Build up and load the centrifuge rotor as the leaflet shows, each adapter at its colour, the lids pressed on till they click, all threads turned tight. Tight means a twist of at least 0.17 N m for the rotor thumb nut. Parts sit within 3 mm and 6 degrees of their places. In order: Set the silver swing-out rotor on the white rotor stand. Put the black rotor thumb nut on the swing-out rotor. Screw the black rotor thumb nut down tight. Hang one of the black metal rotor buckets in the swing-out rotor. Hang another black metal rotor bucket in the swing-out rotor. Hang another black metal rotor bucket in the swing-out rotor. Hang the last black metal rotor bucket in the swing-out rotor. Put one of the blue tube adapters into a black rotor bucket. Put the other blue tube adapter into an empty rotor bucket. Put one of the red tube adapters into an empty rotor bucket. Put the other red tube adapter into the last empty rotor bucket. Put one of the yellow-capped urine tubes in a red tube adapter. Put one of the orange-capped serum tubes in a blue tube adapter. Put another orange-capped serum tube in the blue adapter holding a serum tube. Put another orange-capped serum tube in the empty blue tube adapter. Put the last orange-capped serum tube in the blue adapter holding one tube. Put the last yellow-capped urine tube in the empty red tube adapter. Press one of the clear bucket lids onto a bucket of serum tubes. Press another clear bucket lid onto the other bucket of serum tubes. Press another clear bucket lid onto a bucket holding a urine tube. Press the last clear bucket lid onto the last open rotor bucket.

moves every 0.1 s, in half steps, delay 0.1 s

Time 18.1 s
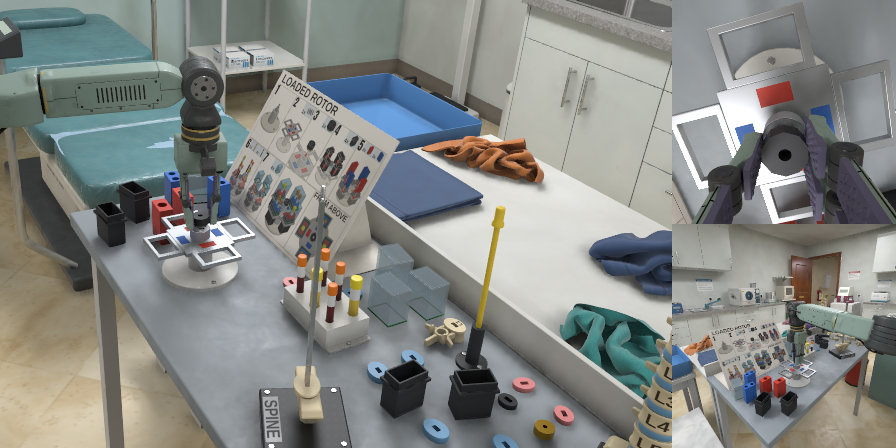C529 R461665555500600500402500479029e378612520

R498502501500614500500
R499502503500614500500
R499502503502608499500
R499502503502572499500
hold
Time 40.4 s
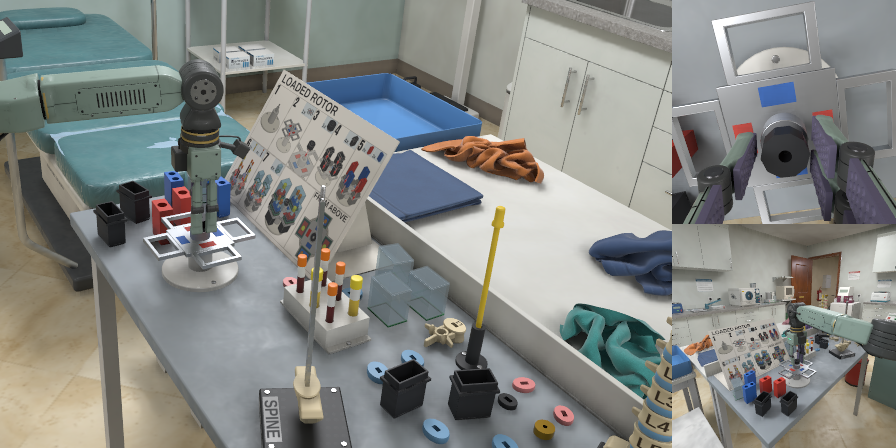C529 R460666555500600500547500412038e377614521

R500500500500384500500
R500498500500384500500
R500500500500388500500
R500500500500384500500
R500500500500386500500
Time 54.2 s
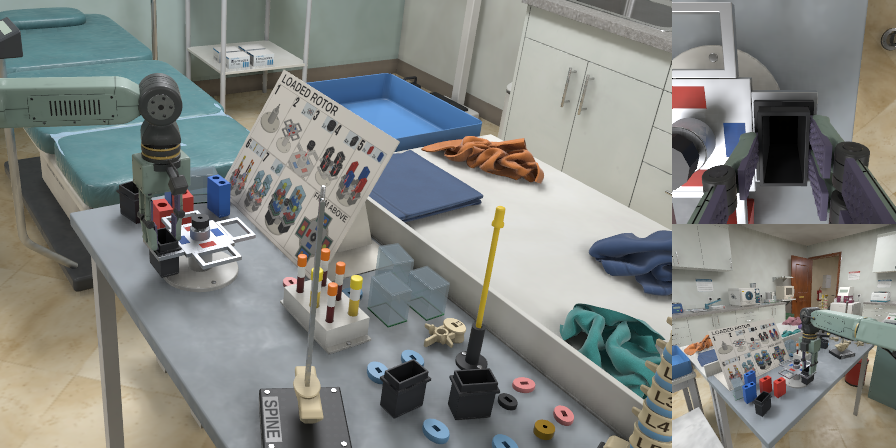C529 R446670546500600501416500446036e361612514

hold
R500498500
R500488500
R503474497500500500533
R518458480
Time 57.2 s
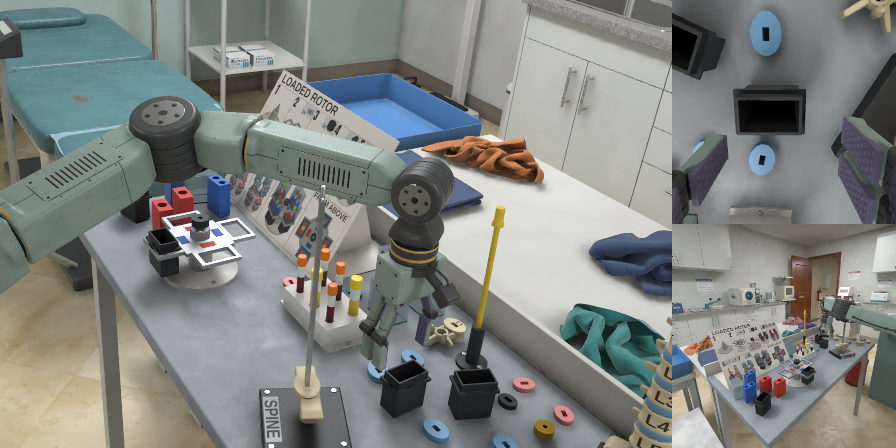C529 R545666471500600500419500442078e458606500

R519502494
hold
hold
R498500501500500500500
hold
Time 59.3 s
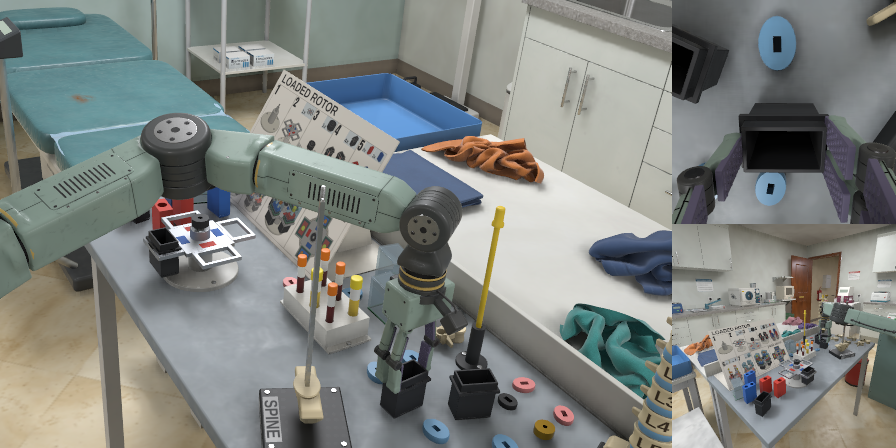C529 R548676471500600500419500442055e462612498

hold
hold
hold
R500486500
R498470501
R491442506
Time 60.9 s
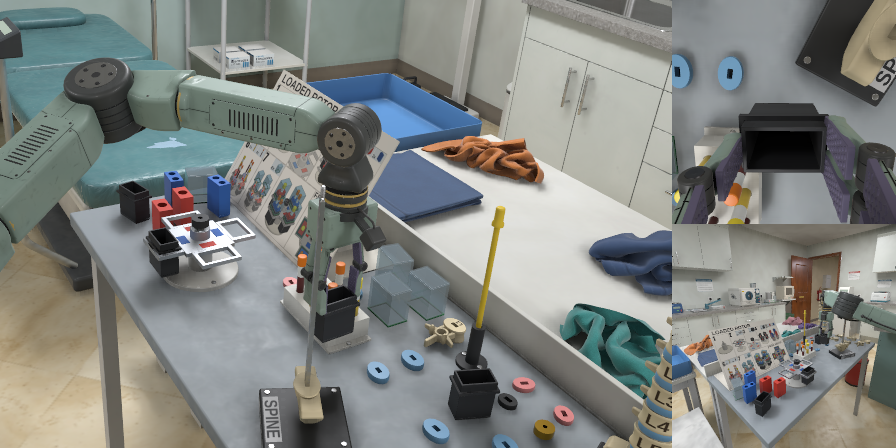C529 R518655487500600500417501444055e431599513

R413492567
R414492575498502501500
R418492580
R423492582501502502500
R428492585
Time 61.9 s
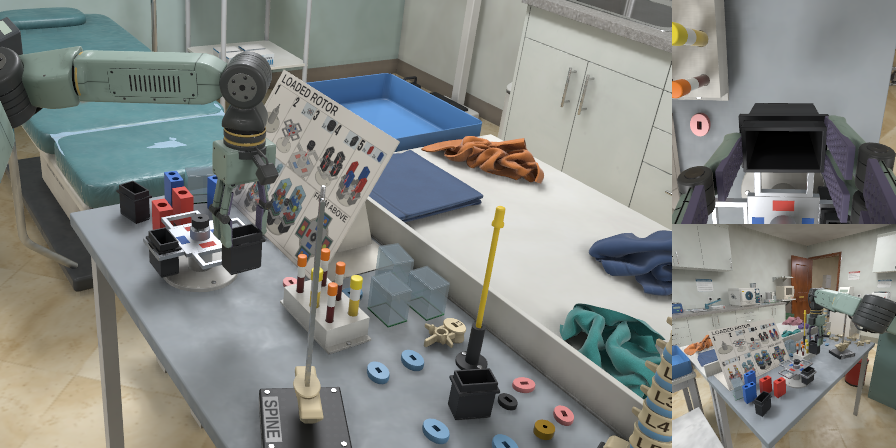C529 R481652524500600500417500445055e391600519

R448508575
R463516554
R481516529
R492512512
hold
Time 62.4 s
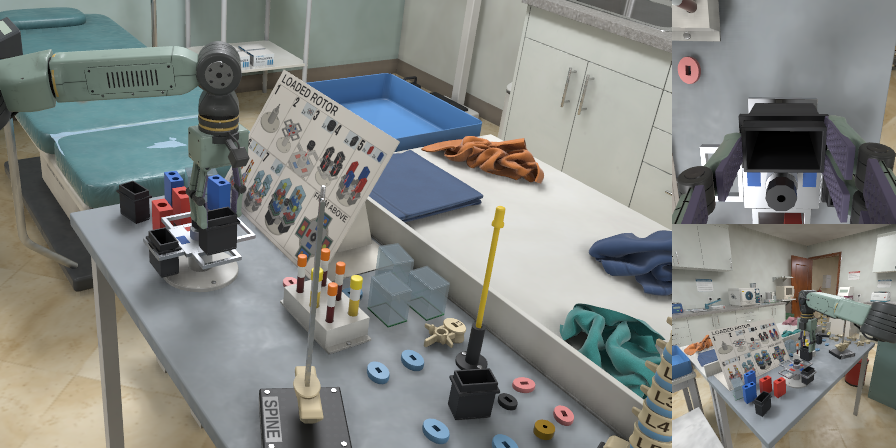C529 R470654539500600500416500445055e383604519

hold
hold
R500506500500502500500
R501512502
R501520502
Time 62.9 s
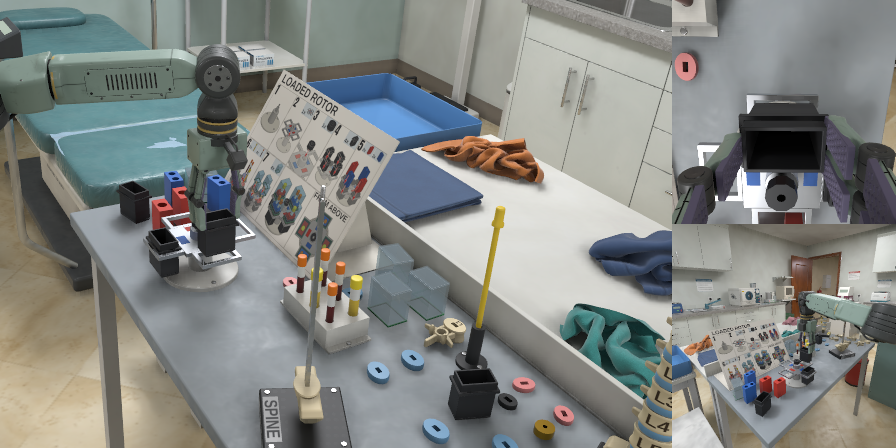C529 R470655540500600500416500446055e382605519

R501524502
R501532502
R498538501
R500546500
R500546500
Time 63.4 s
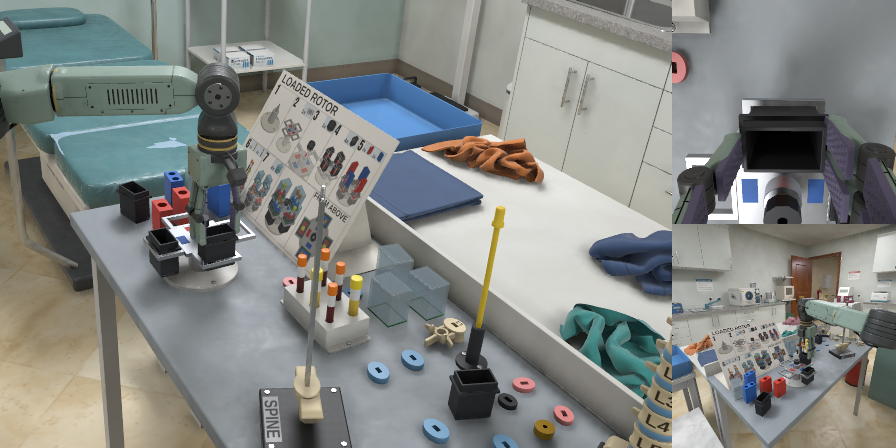C529 R470663540500600500416500446055e382608520

R500538500
R499526498
R500512500
hold
hold
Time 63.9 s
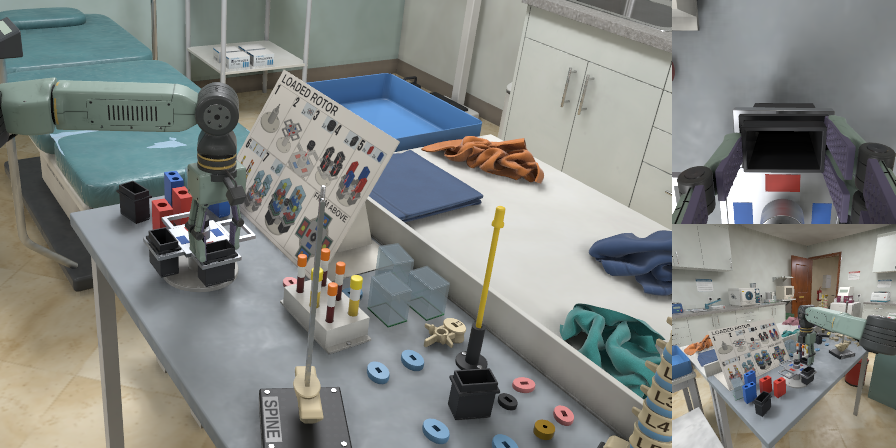C529 R470670540500600500416500446055e381612521

R500502500498502501512
hold
hold
hold
hold
hold
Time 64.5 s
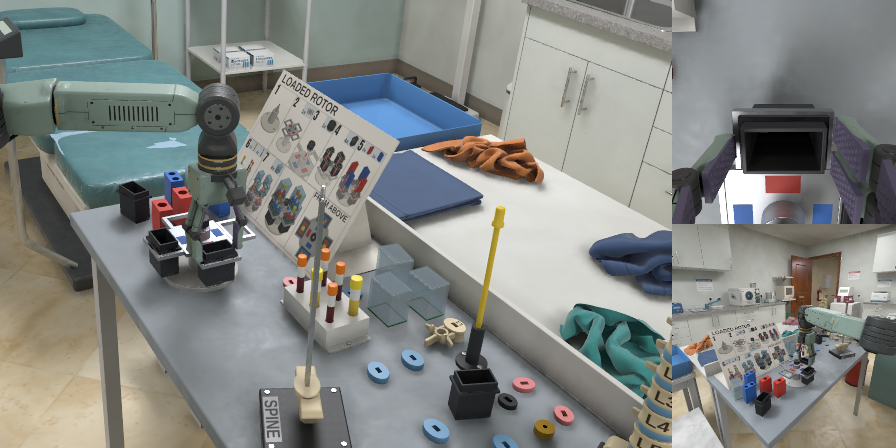C529 R470671540500600500415500447067e381612521

R500494500
R500486500
R500466500
R500446500
R500432500
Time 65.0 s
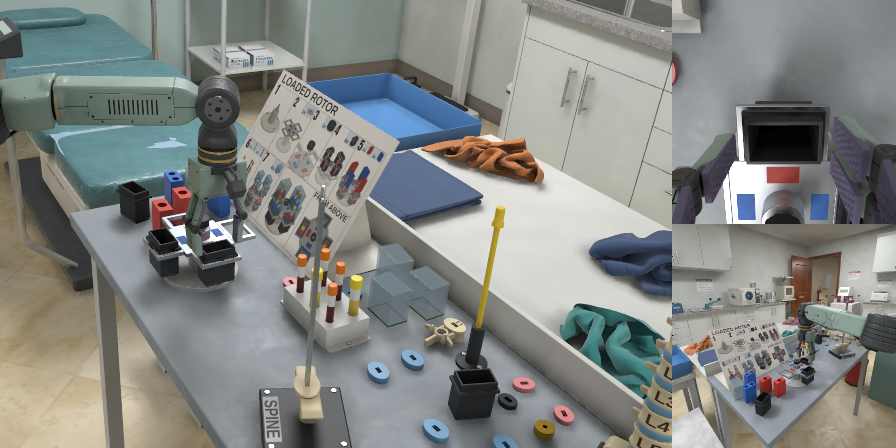C529 R470666540500600500415500447067e382611521

R500428500
R500438500
R500456500
R500478500
hold
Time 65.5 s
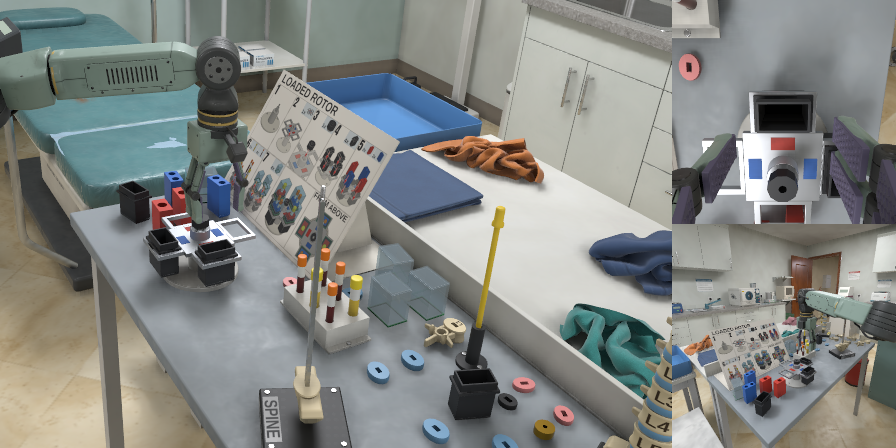C529 R470651540500600500415500447067e383603519

hold
R500500500
hold
B503502500
B514510500
B527519500
B539527500
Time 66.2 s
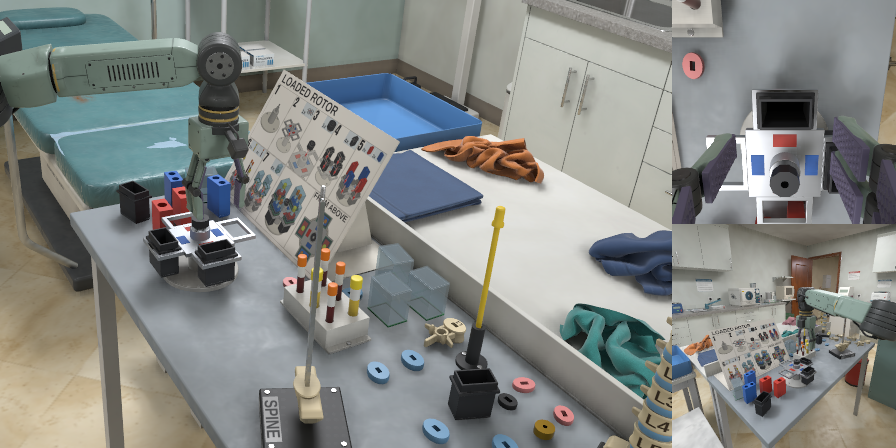C529 R470650541500600500415500447067e384603521

B543530500
B539527500
B527520500
B513509500
R499496496502500499500
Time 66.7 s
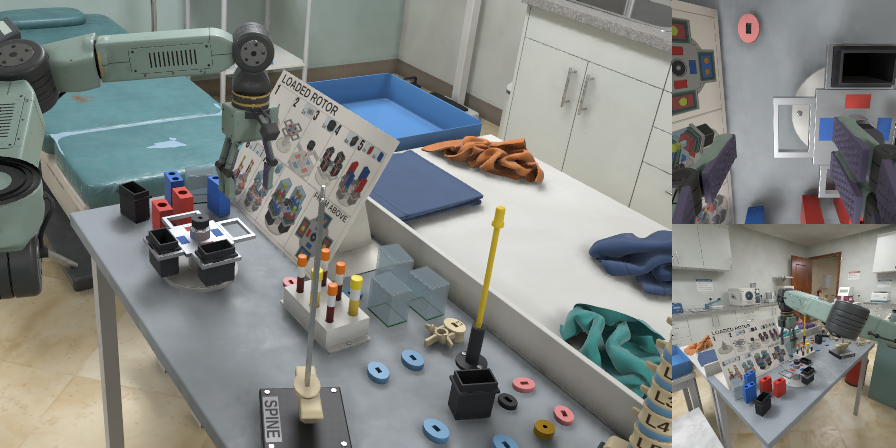C529 R481651563500600499415499447067e394603541

hold
hold
hold
hold
hold
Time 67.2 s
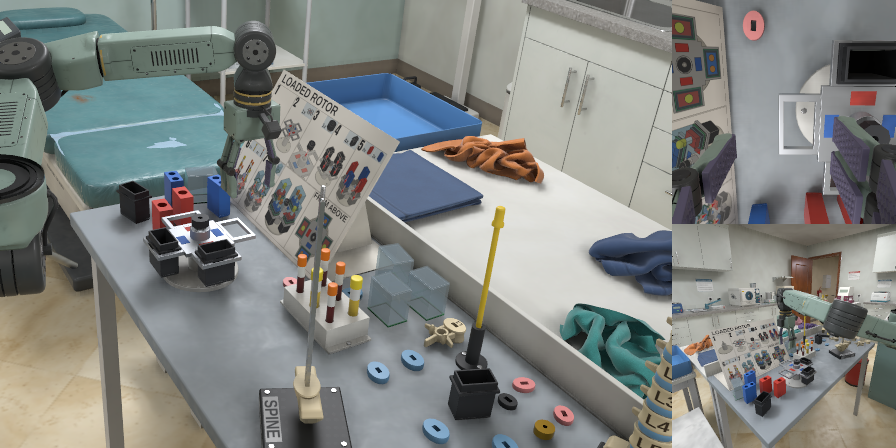C529 R481651563500600500415500447067e394603542

R490496506500498500489
R477496513
R454500529500494500500
R433510542500492500500
R416518553500490500500
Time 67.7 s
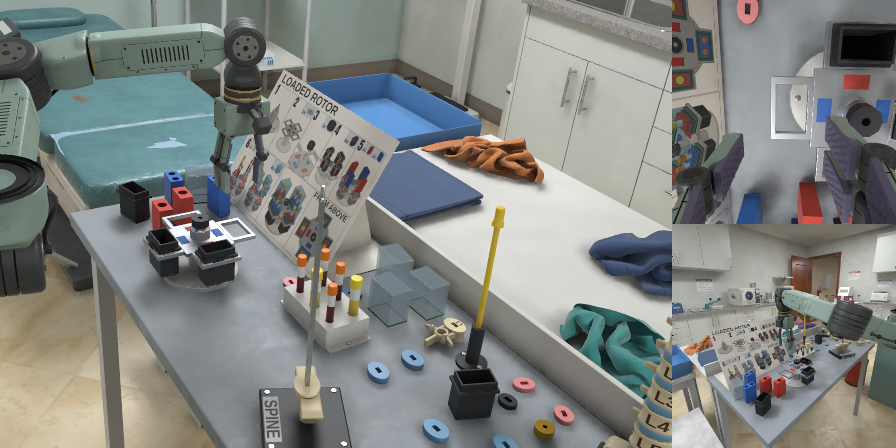C529 R475651567500600500417500444056e391603541

R407522559500490500500
R407524559500490500500
R405528559500488500500
R406528557500488500500
R407528559501488502500
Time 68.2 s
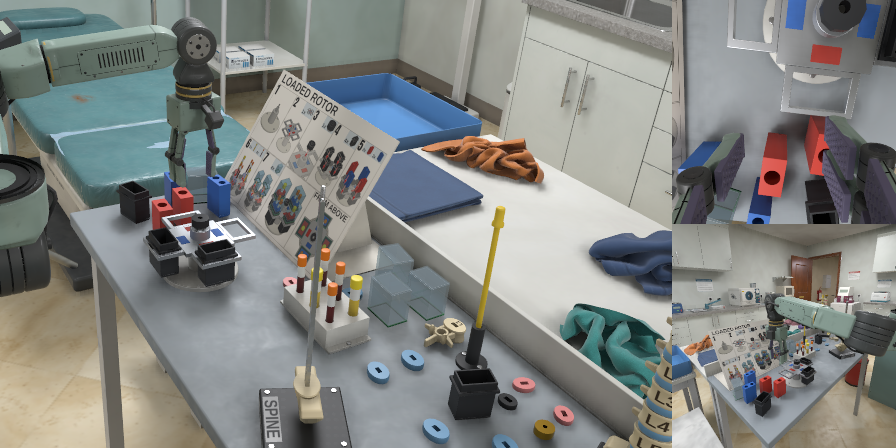C529 R452657582501600500423500437056e375608537

R407528559501490502500
R409528558500490500500
R414526554500490500500
R421522549501490502500
R441516536501492502500
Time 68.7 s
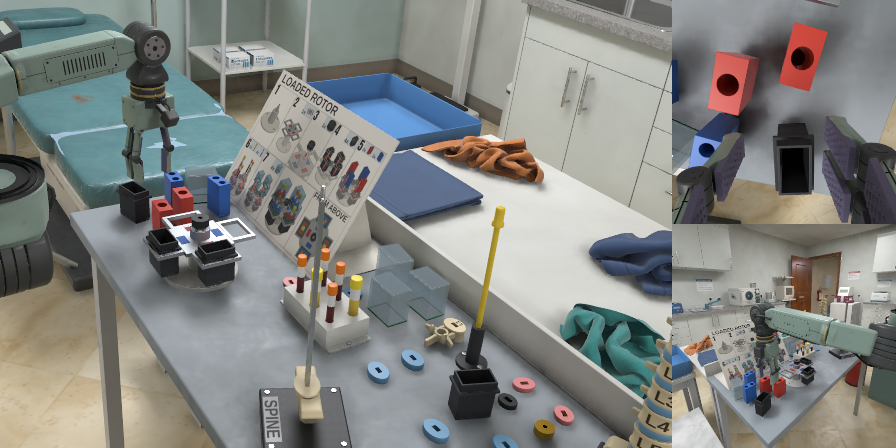C529 R428664596500600499429500430056e365613533

R464512523
R485506510
hold
hold
hold
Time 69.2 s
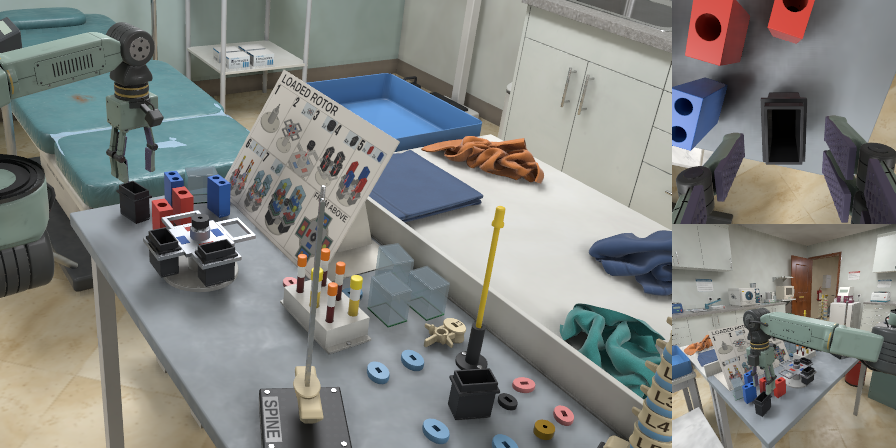C529 R422666600500600500431500428056e363614532

hold
R496508501
R493520505502498499500
R491536506
R494544507500500500485
R497540503
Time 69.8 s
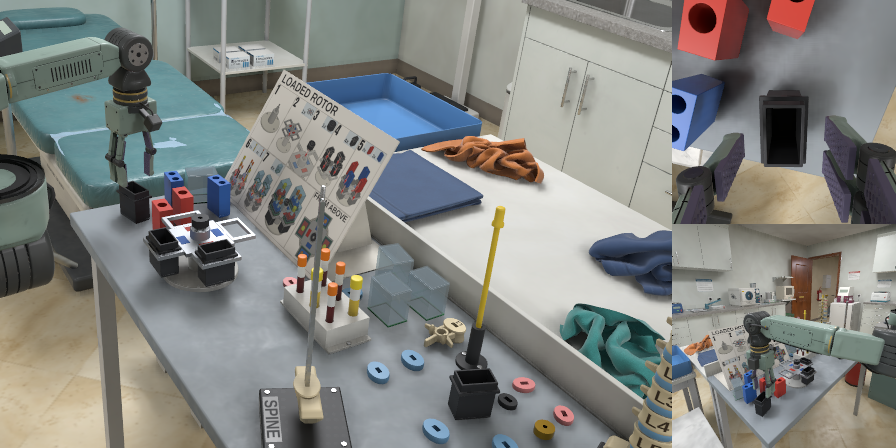C529 R421669601500600500431500427056e362616532

R500532500500500500500
R500516500
hold
hold
R502500499500500500487
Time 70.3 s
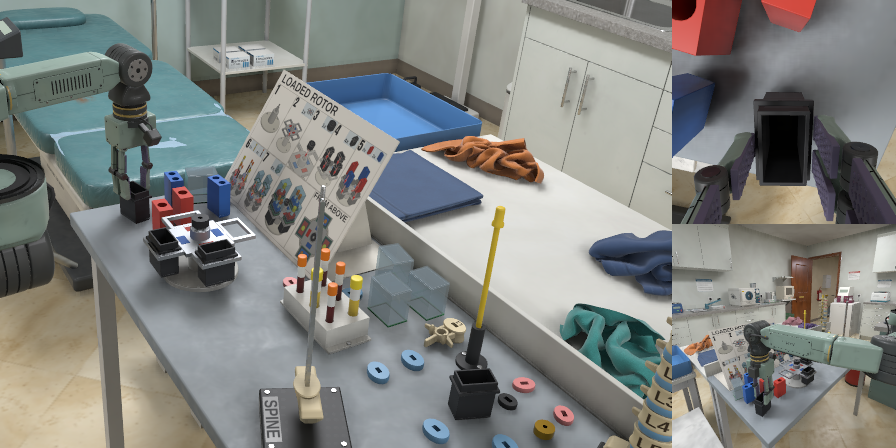C529 R420676602500600500431500427041e362619532

hold
hold
hold
hold
R500500500500500500492
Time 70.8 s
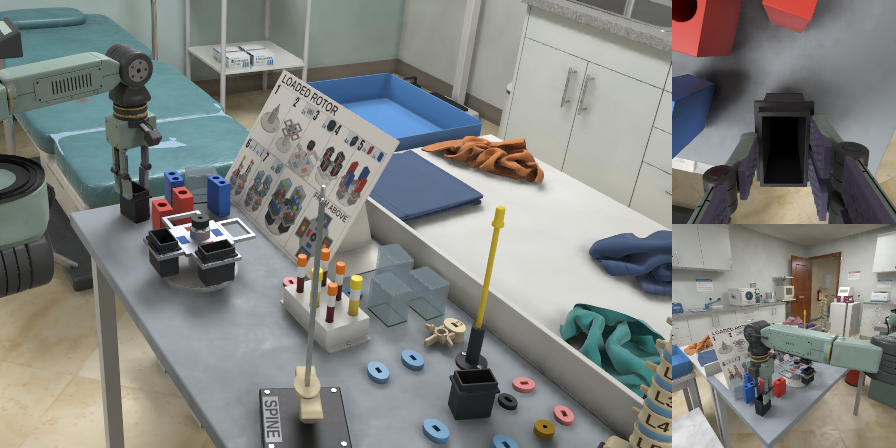C529 R420676601500600500431500427033e362619532

hold
hold
R498486501
R500468500
R502436499500504500500
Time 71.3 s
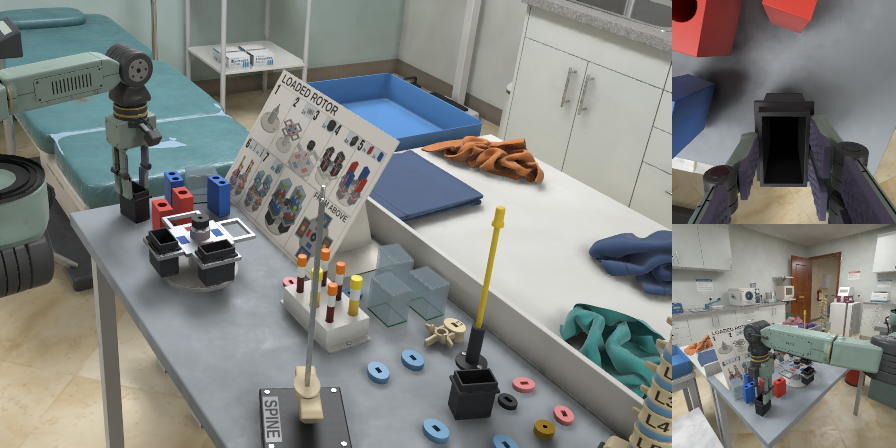C529 R420675601500600500431500428033e362619532

R509414494500506500500
R523402482500508500500
R542406470500510500500
R568434454500510500500
R585464442500510500500
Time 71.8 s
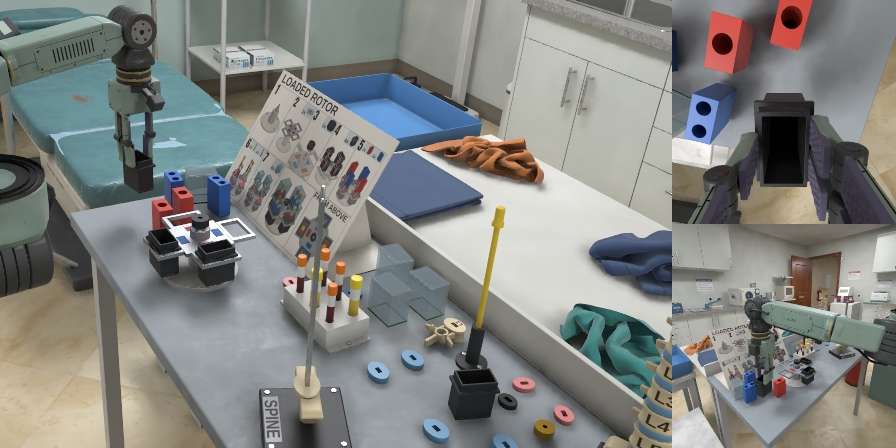C529 R425655598500600501427501431033e365609532

R594488434498510501500
R595496436498510501500
R599498435499510498500
R598498433499510498500
R594498434500508500500
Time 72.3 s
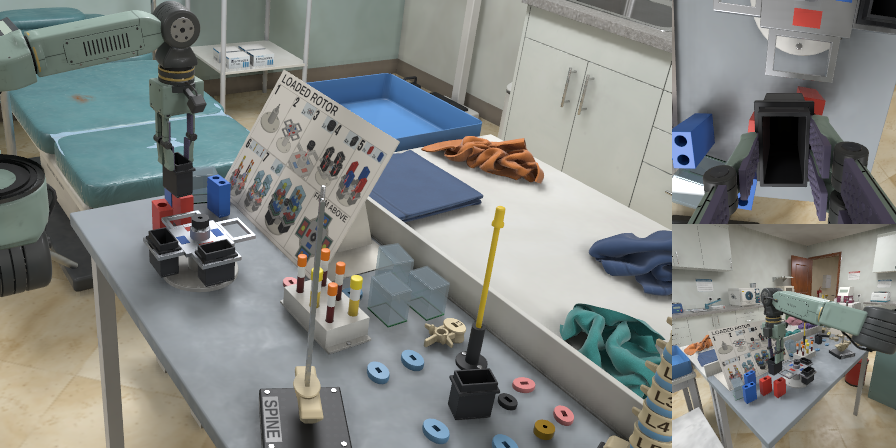C529 R448650583500600501421500438033e373605535

R595500436500508500500
R591506438499510498500
R582512446499510498500
R554518463
R529520480500504500500
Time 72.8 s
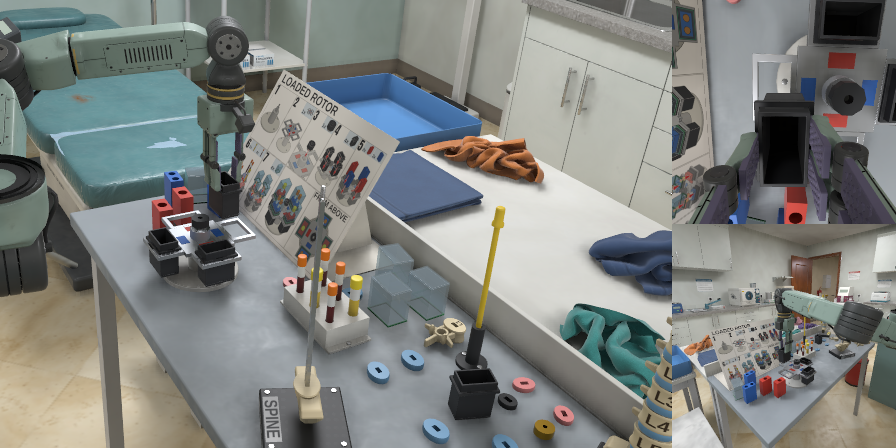C529 R471651567500600501417500445033e386603540

R510514494
R504506499
hold
hold
hold
hold
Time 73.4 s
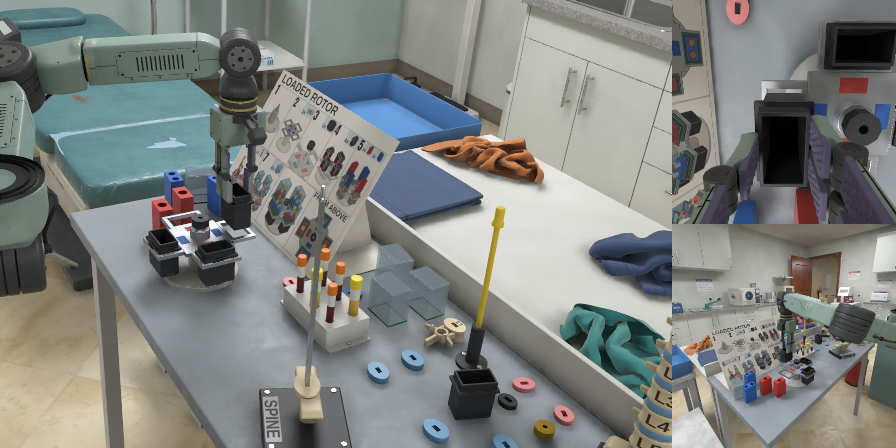C529 R475654564500600501416500446033e388604541

R500506500
R499514498
R497520499
R498524501
R500532500
R500540500
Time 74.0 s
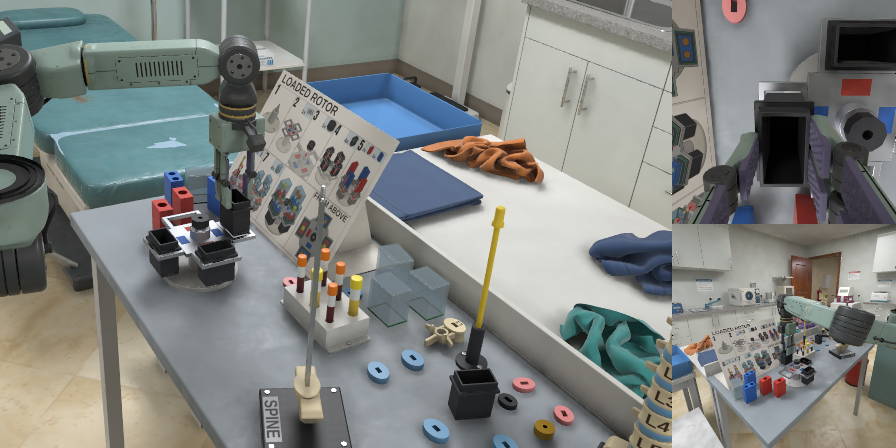C529 R475658564500600501416500446033e388606541

R500546500
R500546500
R500538500
R500524500
R500512500
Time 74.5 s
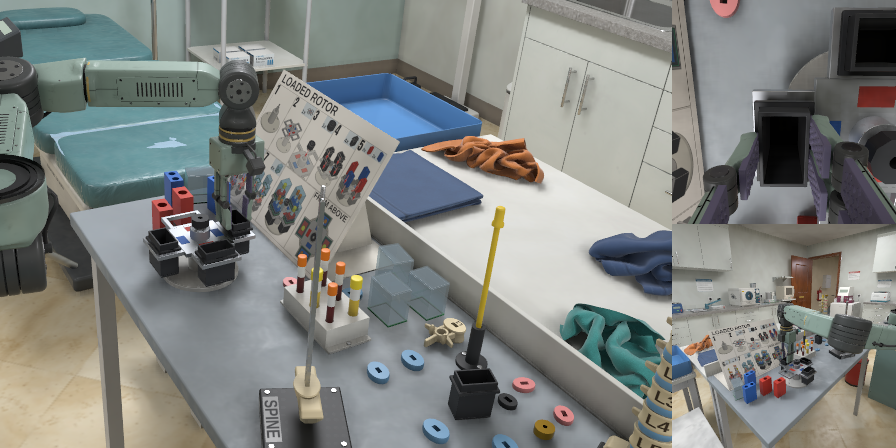C529 R475669564500600500416500446033e387611542

hold
R500502500
hold
R500500500
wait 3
R500500500500500500512
hold
hold
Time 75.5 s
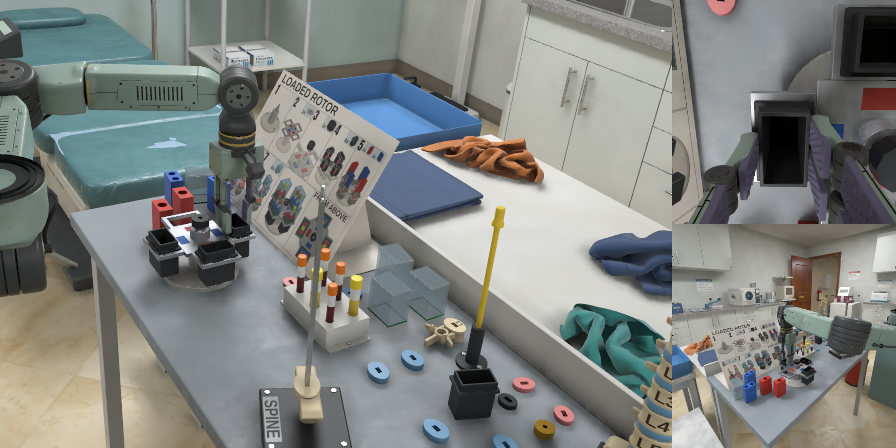C529 R475670564500600500416500446035e387612543

hold
hold
R500490500
R501476497500500500511
R514460481500492500500
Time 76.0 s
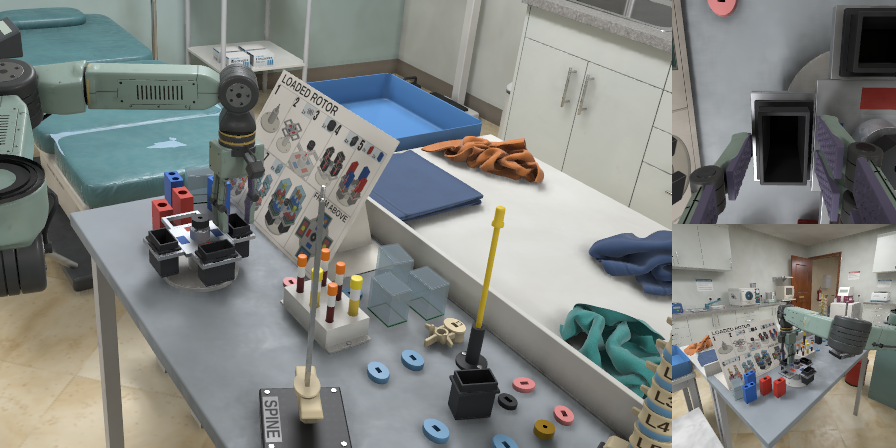C529 R475669564500600500416500446045e387612542

R530450458500484500500
R549456433500478500500
R563468415500474500500
R568484410498472501500
R566492411498472501500
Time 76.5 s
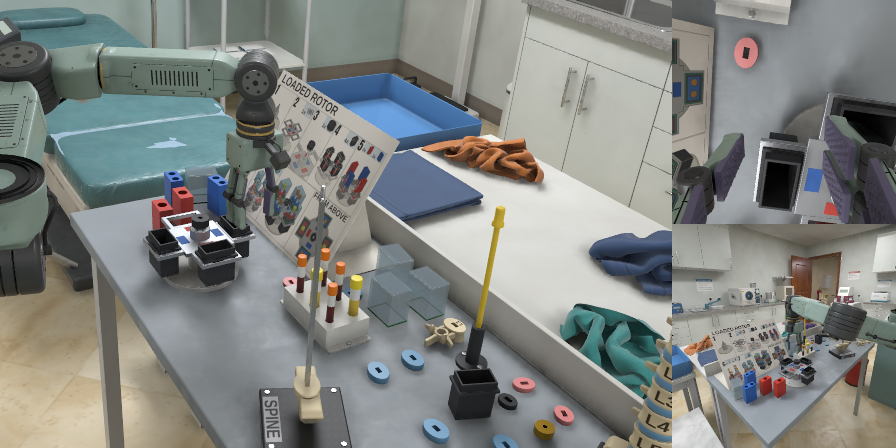C529 R486659549500600501426500433056e394604542

R558496423500476500500
R550498432499480498500
R555498433499480498500e556496501
R565498420499476498500e575510504
R576498411500472500500e592508500
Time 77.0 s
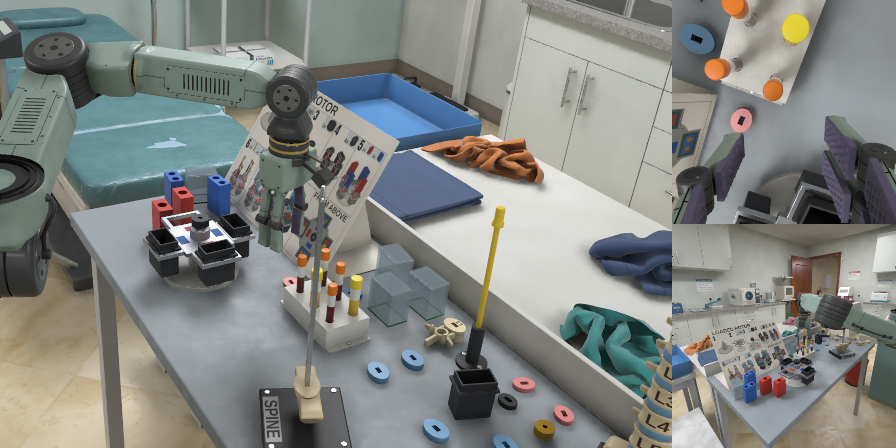C529 R501658530500600500441500419056e409600542

R579498412500472500500
R584496413500472500500
R584496419499472498500e599498478
R588496419499472498500e605520477
R588498424499472498500e604518469
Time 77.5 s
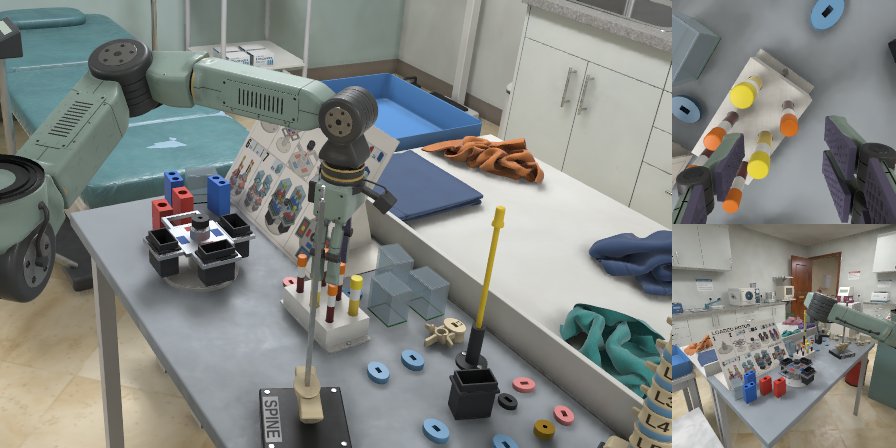C529 R522657508500600501463500407056e434599539

R591498427499472498500
R596496427499472498500
R589498436499474498500
R579498445499476498500
R574498453501478497500
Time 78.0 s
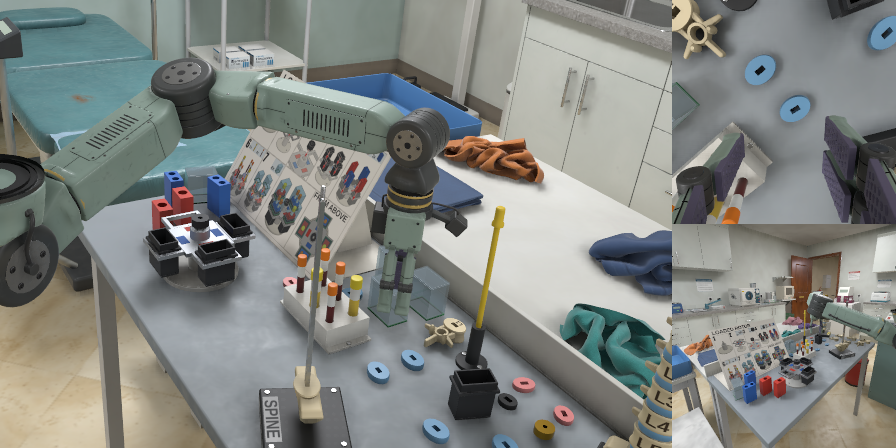C529 R545657490500600500486500401056e460601528

R576500452502478499500
R583504449500478500500
R593510441499474498500
R588524445501474497500
R579536451501476497500
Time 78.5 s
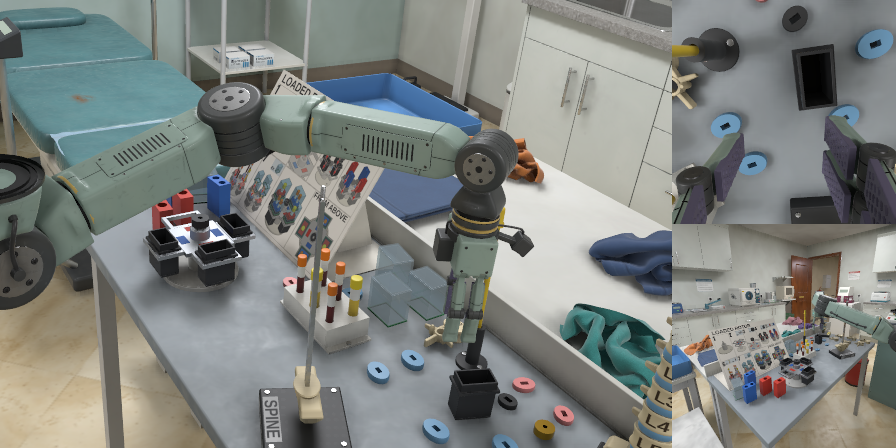C529 R566658477499600500508500400056e480603511

R555540470501482497500
R528536484499488498500
R510524498499494498500
hold
hold
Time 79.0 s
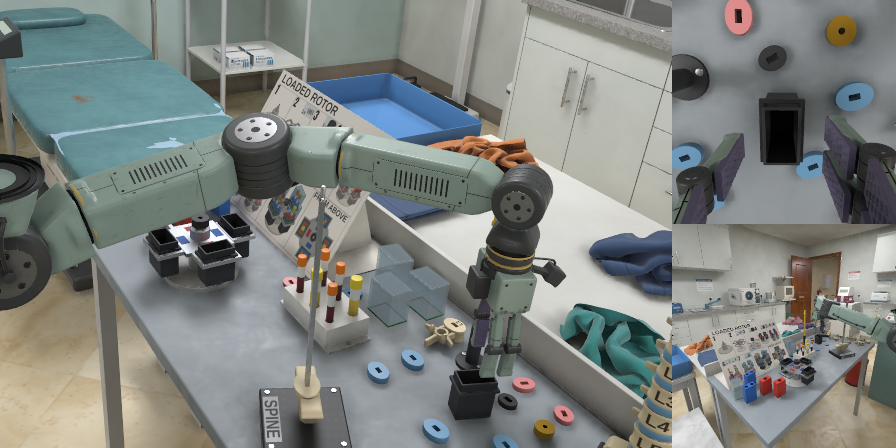C529 R575666471500600500520500402056e490609499

hold
hold
hold
R496508500
R491520499
R487536501
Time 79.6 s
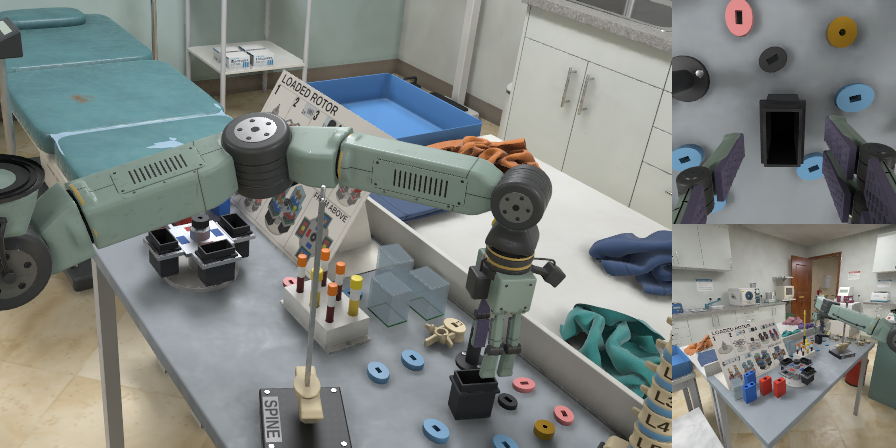C529 R575666471500600500520500402056e489610499

R489544500500500500485
R494540500
R497528499
R499516498
hold
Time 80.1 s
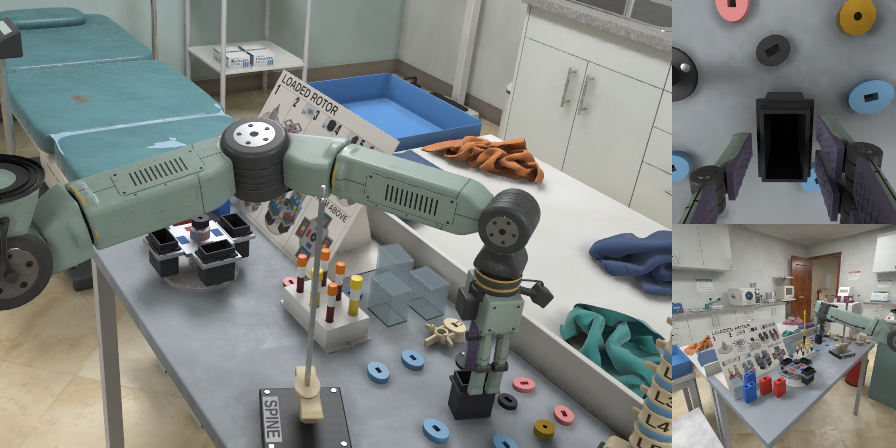C529 R573675471500600500520500402041e488613503

hold
R500500500500500500487
hold
hold
hold
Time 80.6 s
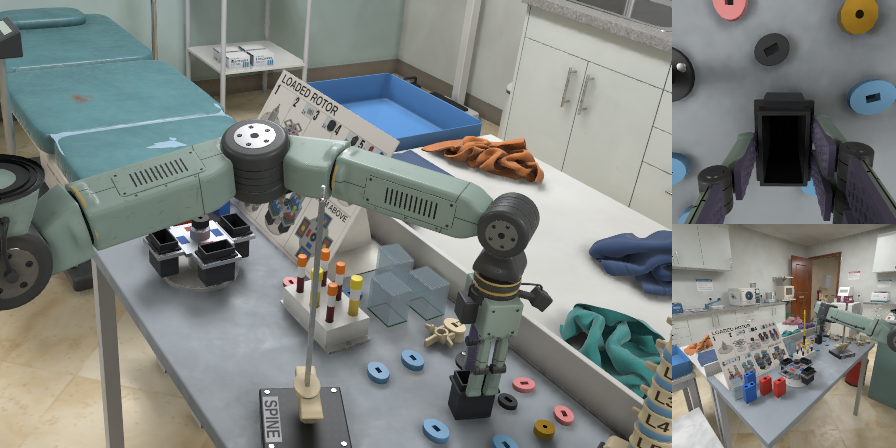C529 R573676471500600500520500402035e488613503

hold
hold
R500498500500500500492
hold
hold
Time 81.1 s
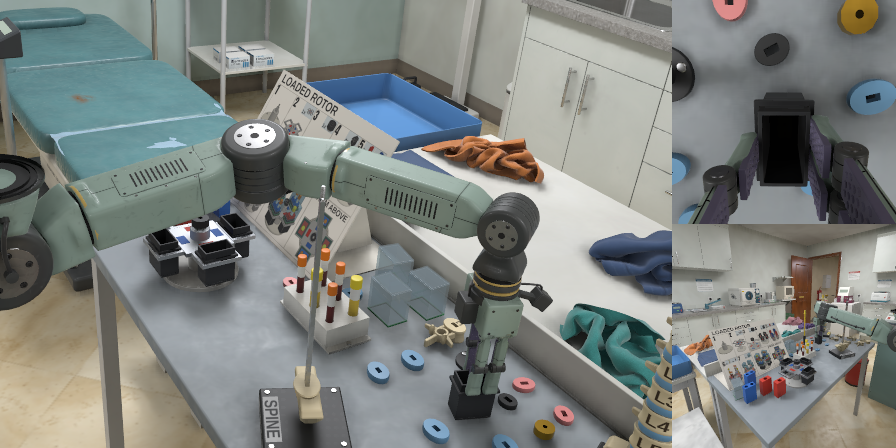C529 R573676471500600500520500402033e488613503

hold
R500486500
R500468500
R498438501500498500500
R496412501500496500500
R492394507500496500500
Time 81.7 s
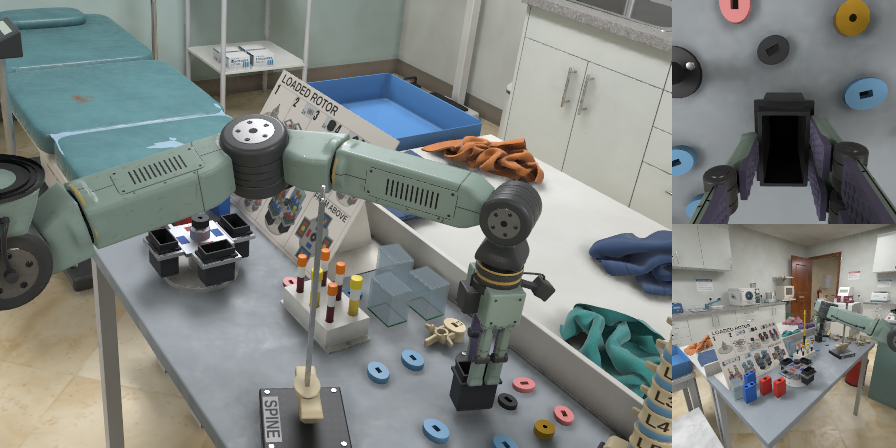C529 R573670471500600500520500402033e488610502

R486386512500494500500
R471396525500494500500
R455410538500494500500
R434440555501492502500
R418470565501492502500
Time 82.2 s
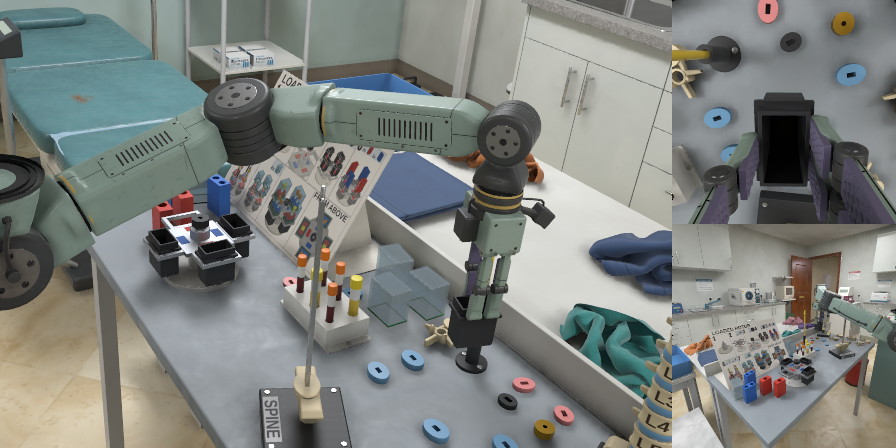C529 R567644475501600500525500403033e482598504

R411492572501494502500
R409500575499494503500
R408502576499494503500e410502577
R409502575498494501500e413520574
R408502576498492501500e410518566
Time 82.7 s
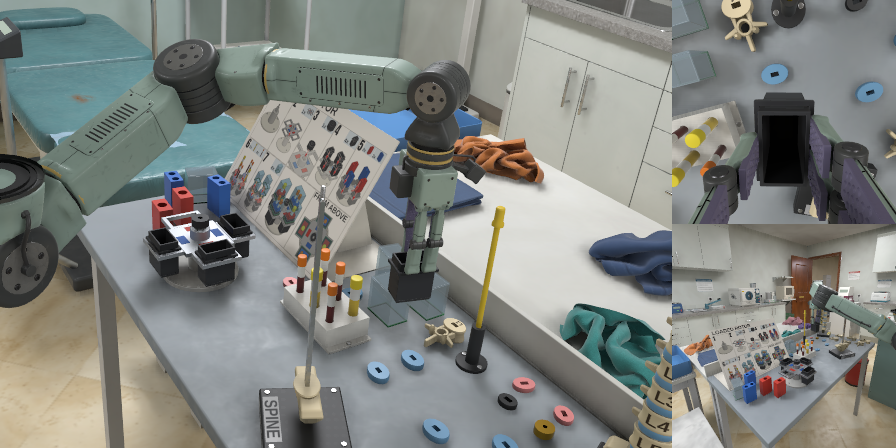C529 R545640493501600500530500405033e461593523

R406500577501492502500e404510556
R407500574501494502500
R411502572499494503500
R411502574499494503500
R409502575500494500500
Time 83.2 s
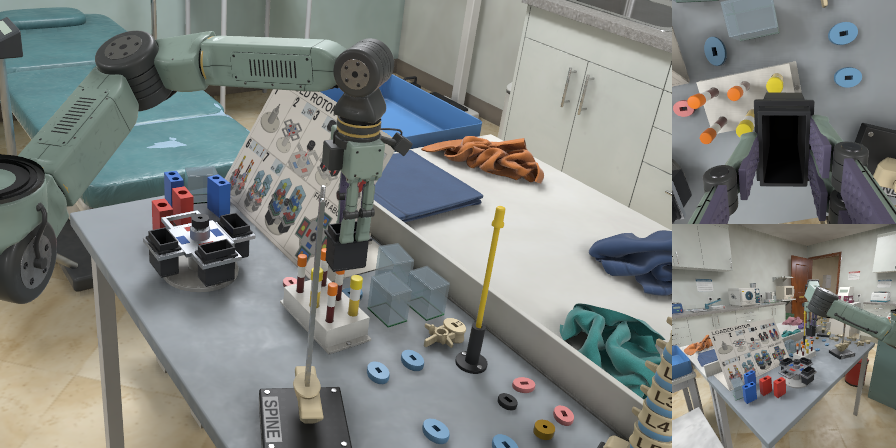C529 R522640512501600500536500407033e436595537

R408500576500494500500
R409500575499492503500
R408500576499492503500
R409500573501494502500e402502498
R409500573500494500500e405500493
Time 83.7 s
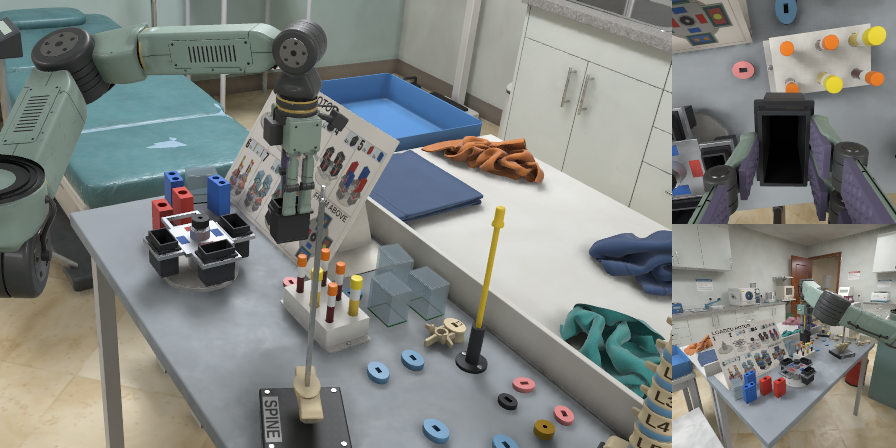C529 R499640531500600500542500409033e411598542

R411498572500494500500
R409500575500494500500
R411500574501494502500
R409500575501492502500
R411500572501492502500
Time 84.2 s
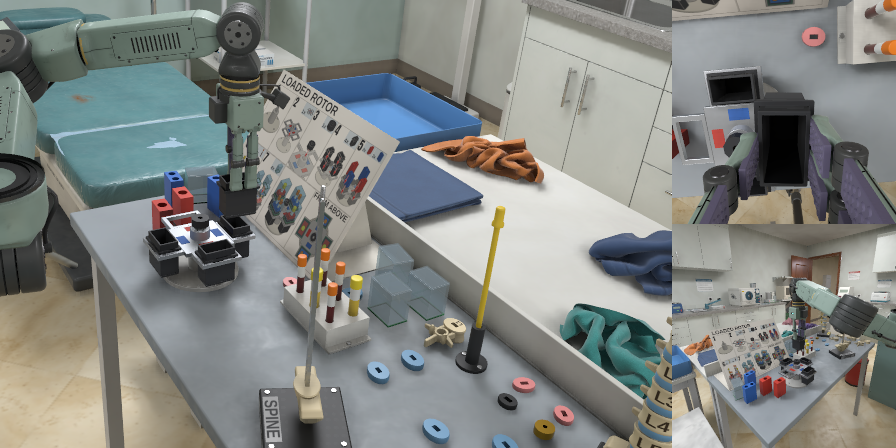C529 R475640550501600500546500411033e388600539

R411508572501494502500
R412520572501494502500
R432546555500494500500e449518481
R456566535500494500500
R479562517
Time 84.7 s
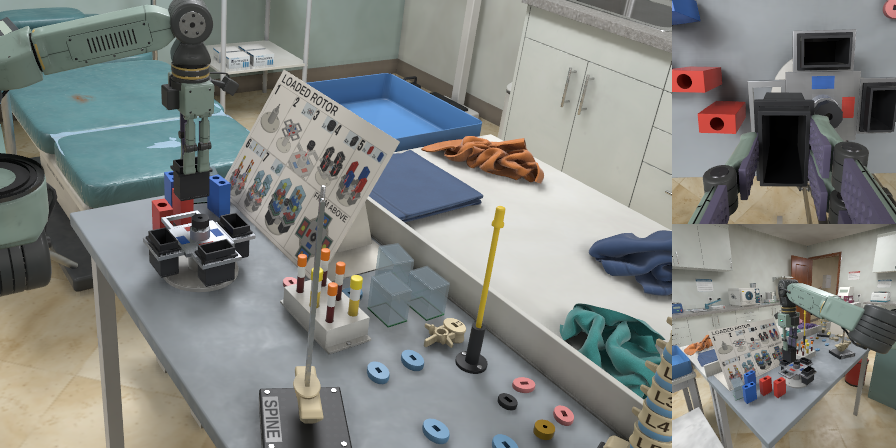C529 R454645567500600500552500414033e372605535

R492544507
R498522501
R500506500502498499500
hold
hold
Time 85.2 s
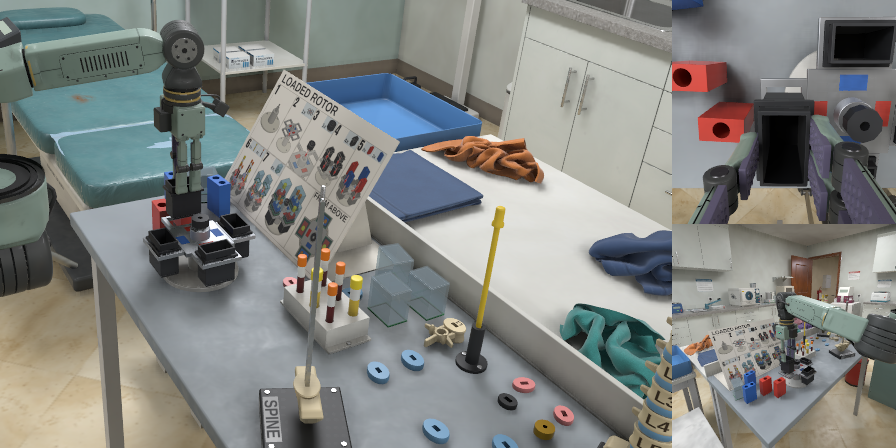C529 R451655570500600500553500415033e369609534

R502506499498500501500
R503512501498498501500
R503520501
R503524501
R502532499
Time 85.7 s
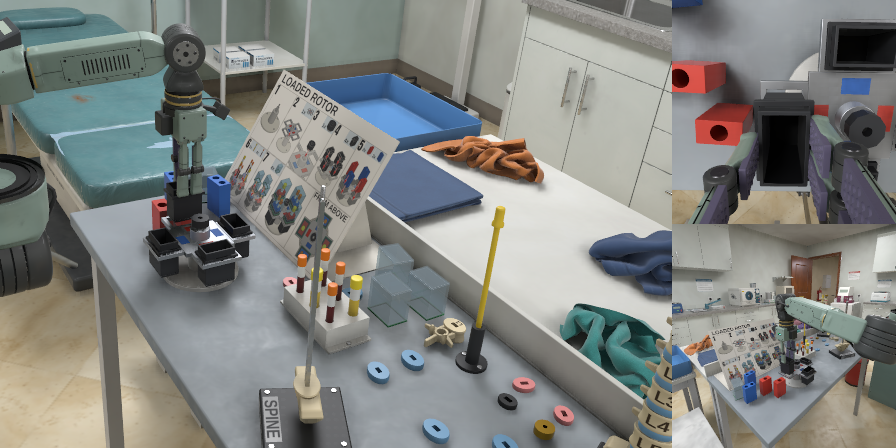C529 R451657570500600500555500416033e369610534

R502538499
R500546500
R500548500
R500538500
R500526500
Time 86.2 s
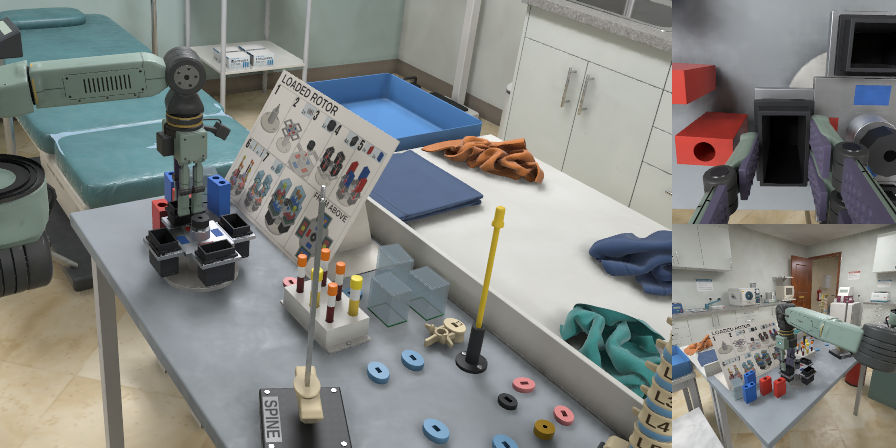C529 R451667570500600500554500416033e368615535

hold
hold
hold
hold
R500502500499500503512
hold
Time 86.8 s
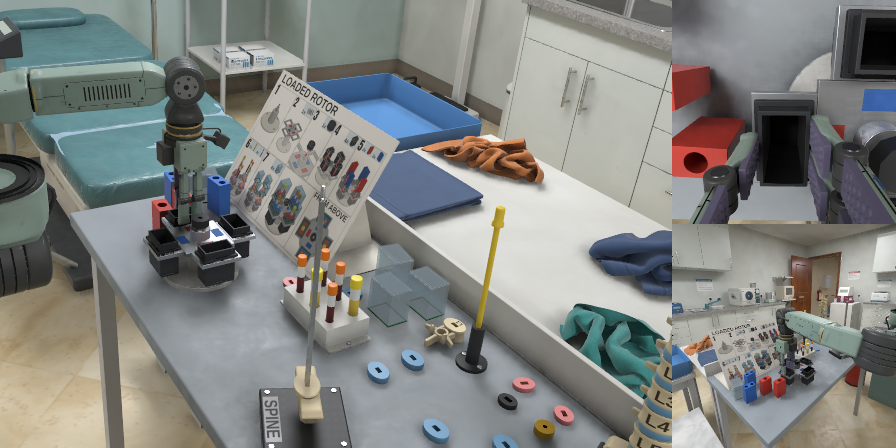C529 R451670570500600500554500416033e368616535

hold
hold
hold
hold
R500494500
